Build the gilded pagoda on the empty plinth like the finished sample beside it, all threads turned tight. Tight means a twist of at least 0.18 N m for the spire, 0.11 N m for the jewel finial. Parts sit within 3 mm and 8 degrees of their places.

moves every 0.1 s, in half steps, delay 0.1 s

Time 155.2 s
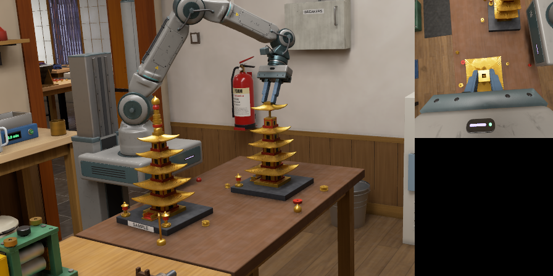C513 R546587725471587459419500558025e484502727

R500536500
R500524500
R500512500
hold
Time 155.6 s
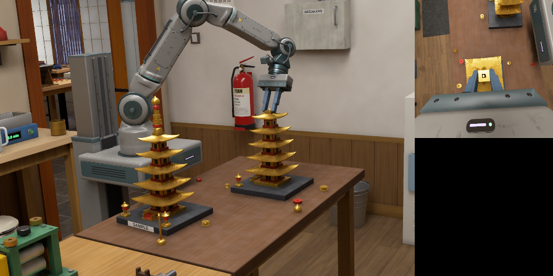C513 R546593725471587459419500558025e486504727

hold
hold
R500504500500500500517
hold
hold
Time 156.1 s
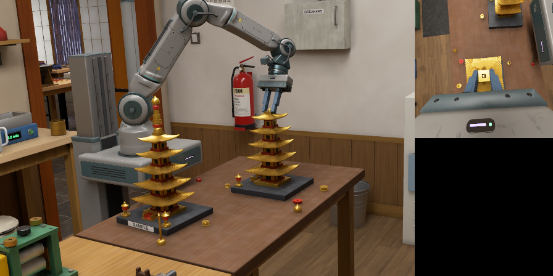C513 R546593725471587459419500558041e486504727

hold
hold
R500498500
hold
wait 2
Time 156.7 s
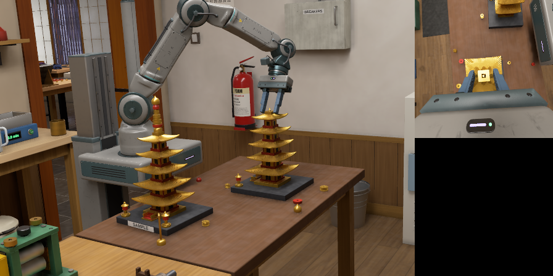C513 R546594725471587459419500558042e486504727

R498480499
R493462492
R471458462504500495500
R444468429508500493500
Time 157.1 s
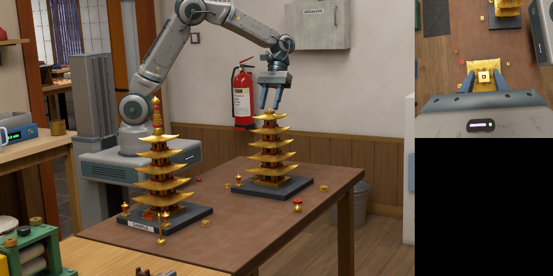C513 R544588723472587460418500558042e481501726

R422482405510500493500
R416492400512500494500
R417498398512500491500
R415498397512500491500
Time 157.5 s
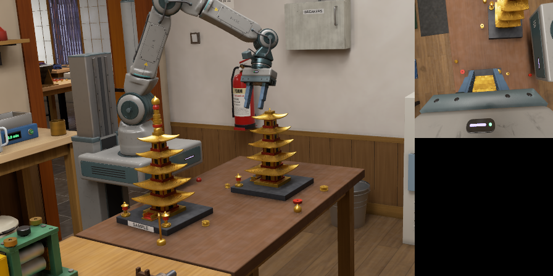C513 R527586702477592467418500558042e462492723

R414498396512500491500
R415500397510500493500
R417500398510500493500
R417498398510500493503
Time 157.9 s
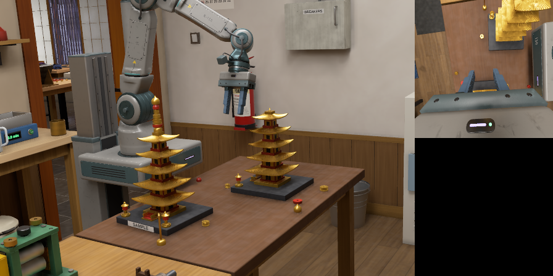C513 R510586681482595475418500558042e447488723

R418498397512500491500
R418498397512500491500
R415498397510500493500
R415498397510500493500
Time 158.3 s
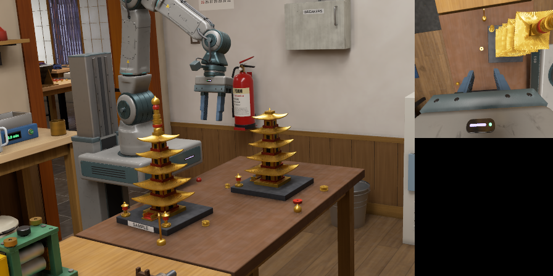C513 R493585660488598484419500558045e441488722

R417498398510500493500
R418502397510500493500
R418514399510500493500
R420534403510500493500
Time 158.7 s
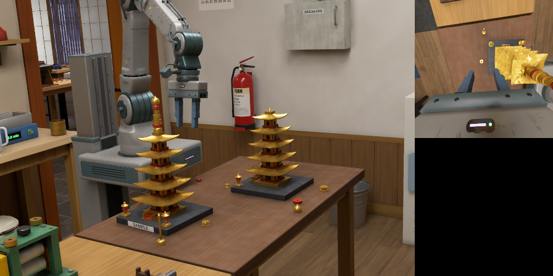C513 R476586638494599492419500558045e442489714

R431564416508500493500
R447592431506500495500
R463614454505500496500
R474626468
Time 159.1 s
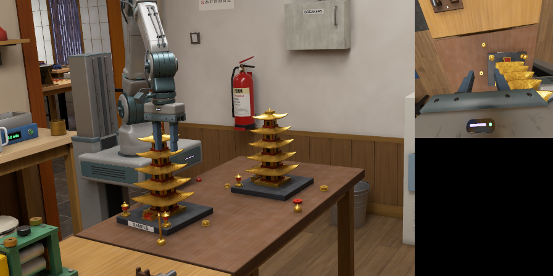C513 R464603624498600498419500558045e447495696

R478632476501500498500
R481632478501500498500
R483630477501500498500
R484622478501500498500
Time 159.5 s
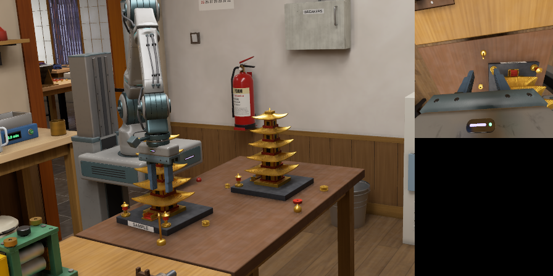C513 R459631619499600499419500558045e450506677

R487594485
R490562490501500498500
R496528495
hold
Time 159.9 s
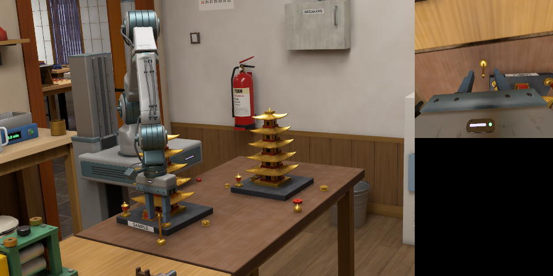C513 R457645616500600501419500558045e450514666

R502500501
hold
hold
hold
hold
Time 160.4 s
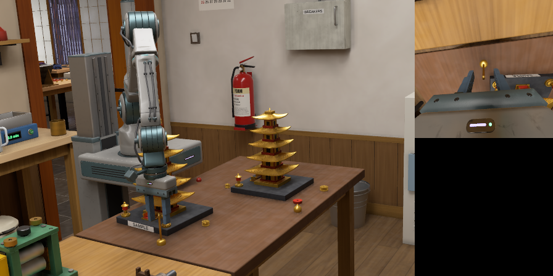C513 R457645616500600500419500558045e450514666

R500498500
hold
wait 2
R500520500
R502542501
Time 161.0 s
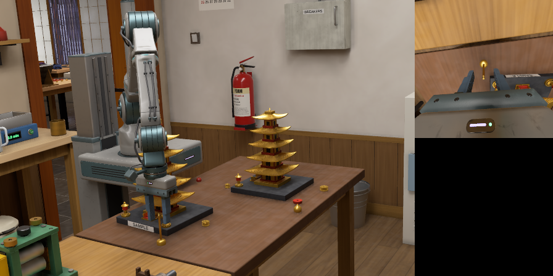C513 R457646616500600500419500558045e450515666

R502558501
R501558498
R500552500
R500540500
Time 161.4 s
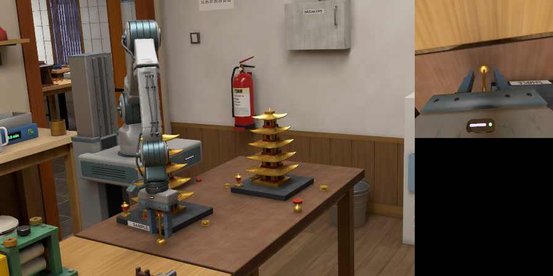C513 R458658616500600501419500558045e451522659

R500522500
R500508500
hold
R500504500500500500488
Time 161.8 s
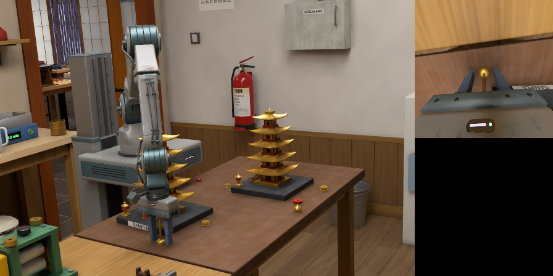C513 R458660616500600500419500558045e451524658

hold
hold
hold
R500504500500500500467
hold
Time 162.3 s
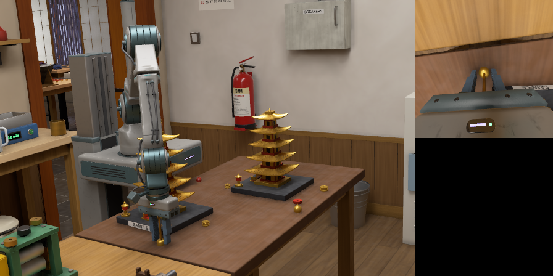C513 R458660616500600500419500558024e451524658

hold
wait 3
R502484501
R502460501
R505422506500496500500
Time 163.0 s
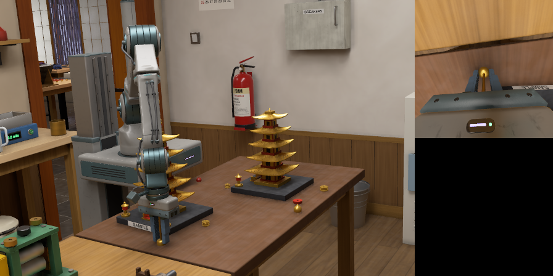C513 R458659616500600500419500558024e451522660

R507392513500494500500
R512372517500492500500
R515366519500492500500
R517364521502492501500e491432594
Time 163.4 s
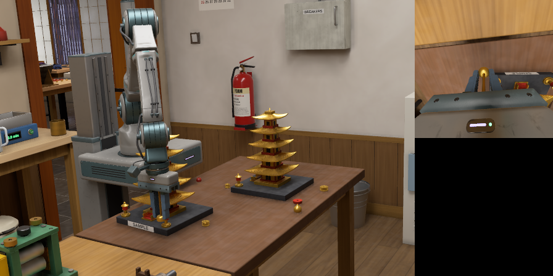C513 R460636619500600499416500555024e448506675

R517362521502492501500e489440593
R517362521501492498500
R517364523501490498500
R526370535502486501500
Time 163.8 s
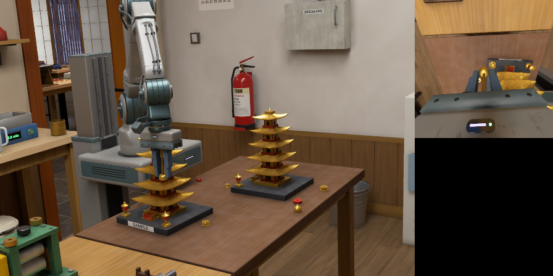C513 R463608623501600500413501550024e444495694

R539380548502480501500
R556408571500470500500
R570442589500462500500
R582474603500456500500
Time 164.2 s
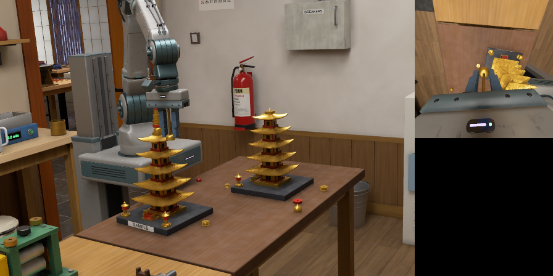C513 R472585635500600500406500534024e441489711

R587492610502454501500
R586502611503452500500
R586502611501452498500
R587502610501454498500
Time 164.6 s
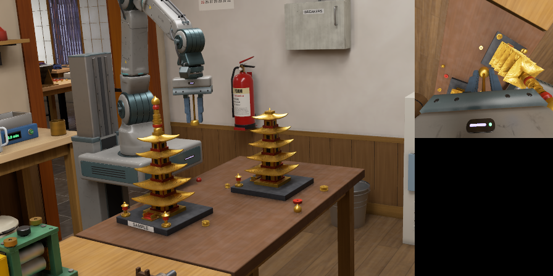C513 R490584658500600500400500501024e440488721

R587502610500454500500
R587504610500454500500
R587504610501454498500
R587502610501454498500
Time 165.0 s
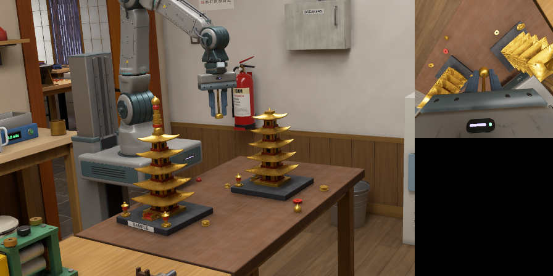C513 R507584681500600499405499469024e441488725

R587502610502454501500
R587502610500454500500
R585502609501454498500
R581502605501456498500
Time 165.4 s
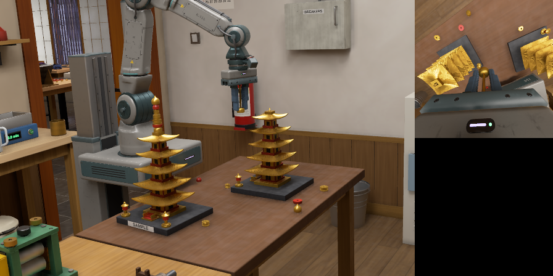C513 R525585703500600499420499439024e449489723

R575502596501460498500
R560502576501468498500
R543500553501476498500
R520498526
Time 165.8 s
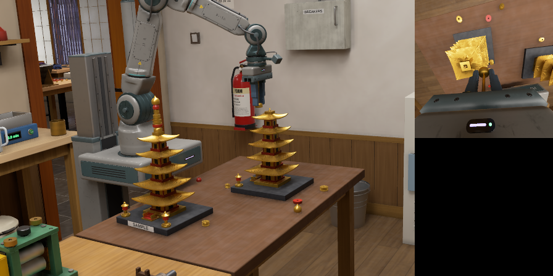C513 R539585722500600500439500421024e459491721

R507500508500496500500
hold
hold
hold
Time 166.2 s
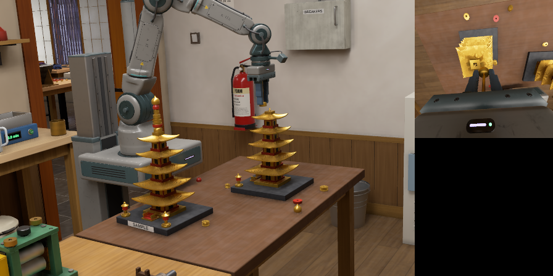C513 R541585724500600500442500418024e460492720

hold
hold
R500500497
hold
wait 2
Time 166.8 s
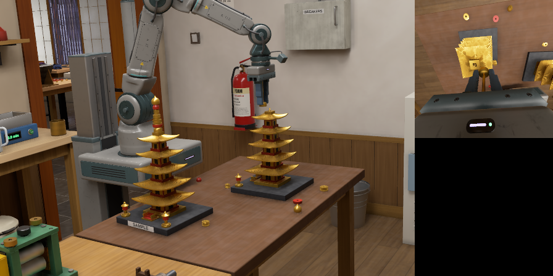C513 R541585723500600500442500419024e460492720

R511498506
R520500510
R527504514
R527506514
R518508509
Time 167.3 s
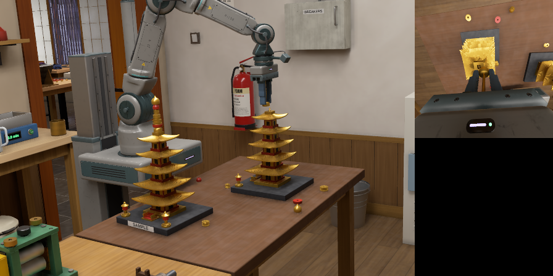C513 R545586725500600500442500419024e464493719

R508510503
R500510500
R498510499
R498510499
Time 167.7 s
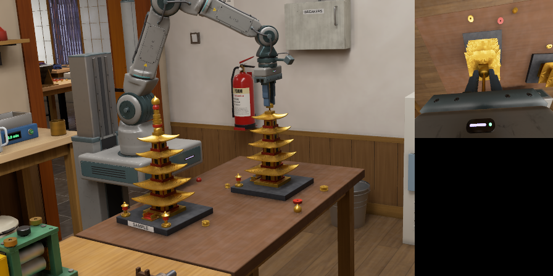C513 R547588726500600500442500419024e466494719

R500510500
R500510500
R500510500
hold
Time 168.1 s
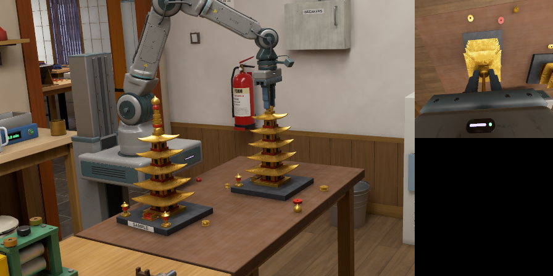C513 R547590726500600500442500419024e467494718

hold
R498504499500546500500
R500504500500592500500
R501504498500616500500
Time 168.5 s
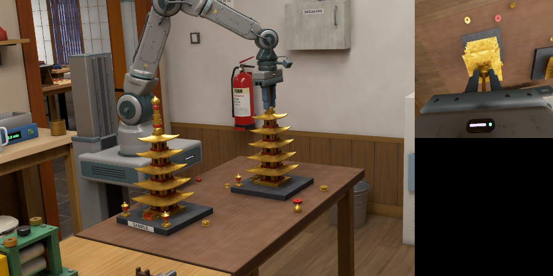C513 R547590726500600500420500440024e467494719

R501504498502616501500
R501504498501618498500
R501504498500618500500
R501502498500618500500
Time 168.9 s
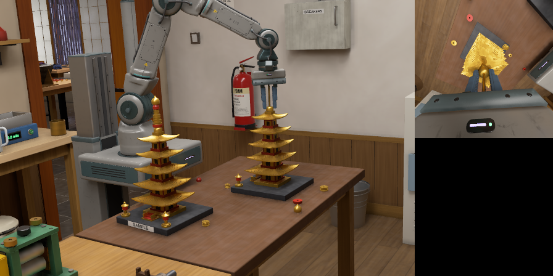C513 R547590727500600500402500517024e467494722

R501502498500618500500
R502502497501618498500
R502502497501618498500
R502502497501616498500
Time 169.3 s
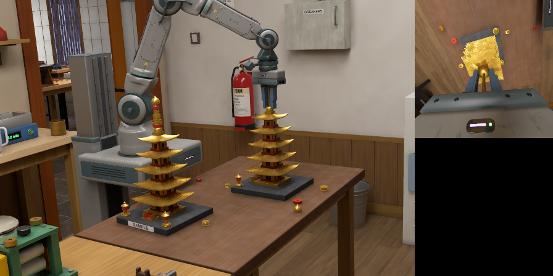C513 R547590727500600500446500584024e467494725

R502502497501616498500
R502502497500618497500
R501502496500618497500
R501502496500618497500
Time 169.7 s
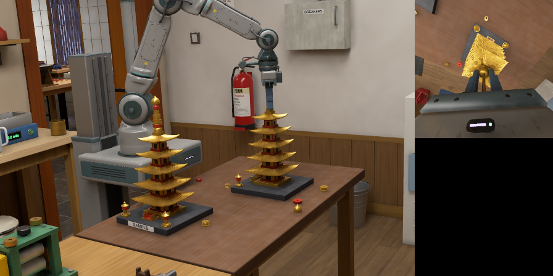C513 R547590726499600500525500597024e467494728

R502502494500618497500
R501500496500618497500
R501500496498618499500
R499500494498618499500
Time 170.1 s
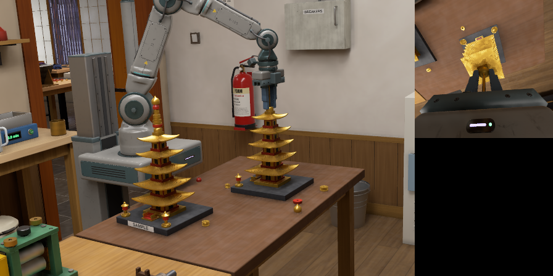C513 R547590726500600500588500547024e467494730

R499500494500618500500
R499500494500618500500
R499500494498618499500
R499500494498618499500
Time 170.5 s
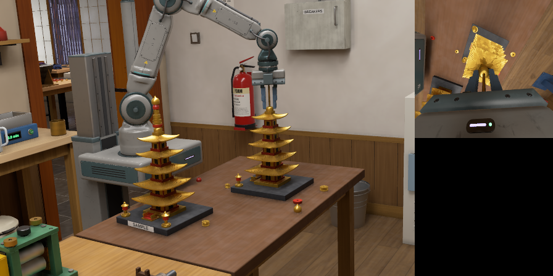C513 R547590726500600500595501467024e467494732

R499500494498618499500
R498500496500618500500
R498500496500612500500
R498500496500590500500
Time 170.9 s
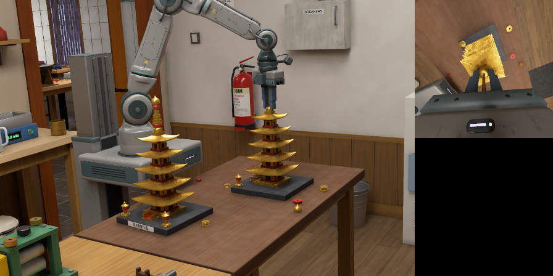C513 R547590727500600500541500409024e467494735

R498500496500564500500
R498500496500536500500
hold
hold
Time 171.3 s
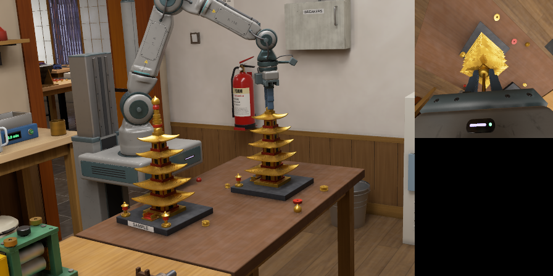C513 R547590727500600500513500401024e467494736

hold
R498500496500500500512
hold
hold
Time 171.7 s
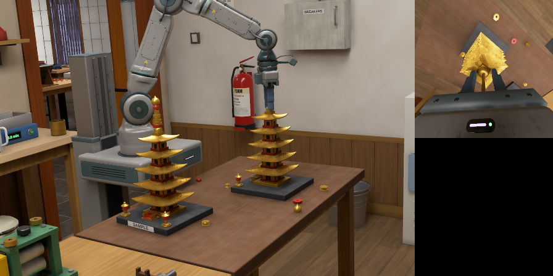C513 R546590726500600500513500401036e467494736

hold
R500498500500476500500
R501496498500434500500
R503494500500402500500
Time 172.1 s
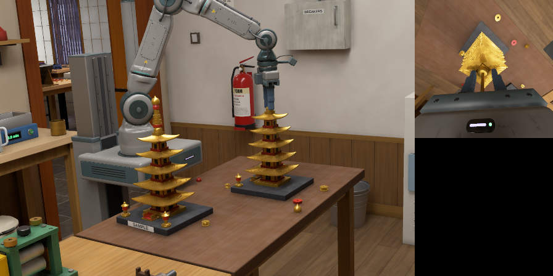C513 R547590726500600500532500405036e467494735

R502496501500390500500
R502498501500388500500
R500500500500388500500
R500500500500390500500
